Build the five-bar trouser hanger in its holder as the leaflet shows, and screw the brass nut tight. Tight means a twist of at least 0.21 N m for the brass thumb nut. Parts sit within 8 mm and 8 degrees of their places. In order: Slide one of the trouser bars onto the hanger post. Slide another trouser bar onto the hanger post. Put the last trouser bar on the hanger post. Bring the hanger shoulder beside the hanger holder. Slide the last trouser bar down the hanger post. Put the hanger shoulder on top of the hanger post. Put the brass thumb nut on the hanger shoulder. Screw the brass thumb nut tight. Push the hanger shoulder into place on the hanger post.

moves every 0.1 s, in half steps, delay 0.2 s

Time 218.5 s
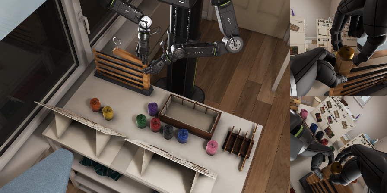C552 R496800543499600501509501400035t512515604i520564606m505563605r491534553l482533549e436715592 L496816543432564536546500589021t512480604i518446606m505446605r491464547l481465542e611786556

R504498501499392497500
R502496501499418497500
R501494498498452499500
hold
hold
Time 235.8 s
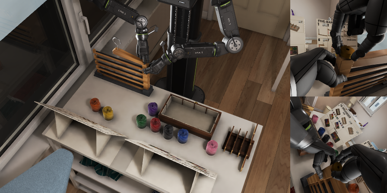C552 R496799543500600500499500400018t512524604i521553605m505556606r491536547l482535543e432726595 L496816542432564536546500589021t513479604i519445606m506445605r491464547l481465542e611787556

hold
hold
hold
R495500502500518500500
R495500502500530500500
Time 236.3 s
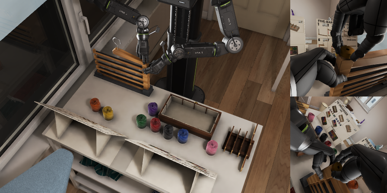C552 R496799543500600500496500400018t511524604i521553605m505556606r491536547l482535543e432726595 L496816542432564536546500589021t513479604i519445606m506445605r491464547l481465542e611787556

R495500502500528500500
R495500502499518502500
Re505494493
hold
hold
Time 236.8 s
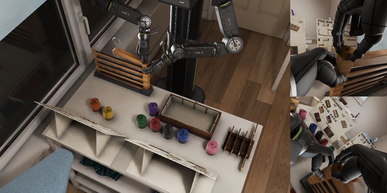C552 R496799543500600500483500401018t511524604i521553605m505556606r491536547l482535543e434728593 L496816542432564536546500589021t513479604i519445606m506445605r491464547l481465542e611787556

hold
R494500504500518500500t508522492i497489496m500484493r500501499
R494500504500530500500e515500482
R494500504500528500500
hold
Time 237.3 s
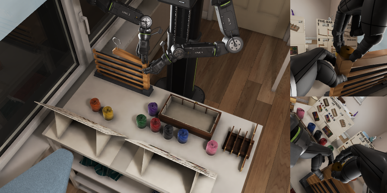C552 R496799543500600500476500403018t512524604i521553605m506556606r491536547l482535543e435728592 L496816542432564536546500589021t513479604i519445606m506445605r491464547l481465542e611786556

hold
hold
hold
R497500503500518500500e514494486
R497500503500532500500e525484473
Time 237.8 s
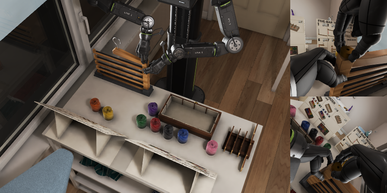C552 R496799543500600500469500405018t512524604i521553605m507556606r491536547l482535543e436727590 L496816542432564536546500589021t513479604i519445606m506445605r491464547l481465542e611787556

R497500503499530502500
hold
hold
R494500504
hold
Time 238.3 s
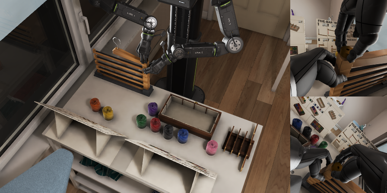C552 R496799543500600499456499410018t512524604i521552605m507556605r491536547l482535543e440726586 L496816542432564536546500589021t513479604i519446606m506445605r491464547l481465542e611787556

hold
R499498502500500500500
Rt508523491i497490496 Li497525488m498523487
hold
R499500504
R501498503500500500500 Li495523490m500521488
hold
Lm501520489
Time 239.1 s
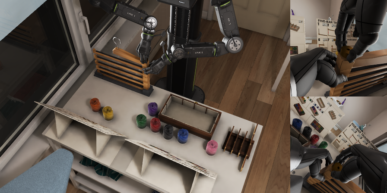C552 R496800543500600499457500410018t513523604i520552605m506556605r491536547l482535543e440726586 L496816542432564536546499589021t513480604i522446606m504446605r491464547l481465542e611787556

Ri498491497
R501498503500500500500 Li496524489m503519491
hold
hold
Lt502457477i493521491m497522487
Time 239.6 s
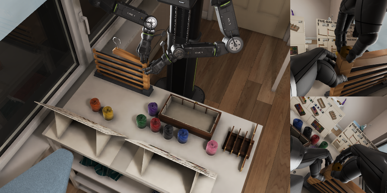C552 R497799543500600500458500409018t513523604i519552605m506556605r491536547l482535543e440726586 L496816542433565536546499589021t515480605i525447606m508446605r491464547l481465542e612786556

Rt505519493i499494498m499487494
R497500503500504500500t502508498i500498499m499495498 Lt502457477i491519492
R492500503502506501500t500499500i500501500m500501500e504486495 Lm498521489
Ri500502500
Rt500499500i499502500m500502500 Lt505457477i493523490
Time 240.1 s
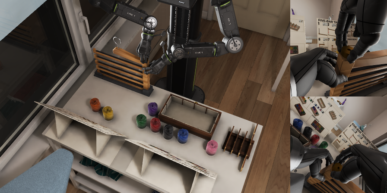C552 R496800543500600500456500410020t513522604i520553605m506556605r491536547l482535543e440725586 L496816542432564536546499589021t513480604i524446606m505446605r491464547l481465542e611787556

R497500503500502500500t500499500i499502500m500502500
Rt500496500i499505500m500505500r500500501l500500501 Li495525489
Rt499494500i500508500m500506500r500499504l500499503 Li500527487
Rm500504500r500499503l501498503
Rt499498500r500498505l500499503 Lt503457477i495523490
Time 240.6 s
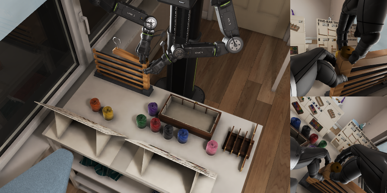C552 R495800543500600500455500411033t513516604i519561605m506562605r491536549l482534544e440724586 L496816542432565536546499589021t514480605i521447606m506446605r491464547l481465542e612787556

Ri500501500m499500500r500500503
R499498504r500501503l500500501
Rr500500502l500500501 Li492521491
hold
Rl500500501
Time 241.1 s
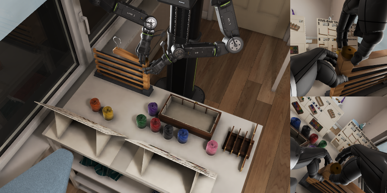C552 R495800543500600500455500411036t512515604i519564605m505563605r491535554l481533547e440724586 L496816542432565536546499589021t514481605i525447606m506447605r491464547l481465542e612787556

Rr500500501l501500501
Rr500500501l501500501
Rl500500501
R501498503500484500500r500499501l500500501e497482503
R503498503500452500500l500500501
R503498503500422500500e468460535 Lt504456477i491522490m498520490
R502498505500404500500
R500498504498396499500l501500501
